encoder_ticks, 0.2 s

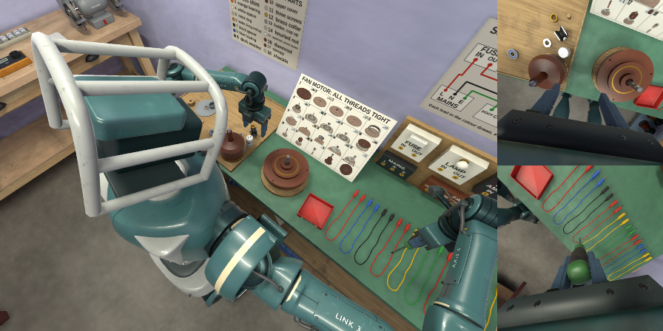R joints 118 83 -111 92 -86 97 -54, 401 -508 272, 0 0 -100, 89 -46 0, 29. L joints 81 33 -77 107 -95 100 77, 427 109 227, -1 1 -100, 8 -100 -1, 72. Torso joints 448. Base. Camera -10 -288 928, 36 37 -85, 67 -74 -3
3387,2990,788,3096,1065,3150,1433,29,2969,2427,1173,3260,969,3189,2921,72,448,0,0,2048

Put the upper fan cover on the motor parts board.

3387,2990,789,3095,1066,3150,1433,0,2960,2321,1151,3185,938,3168,2931,72,448,0,0,2048
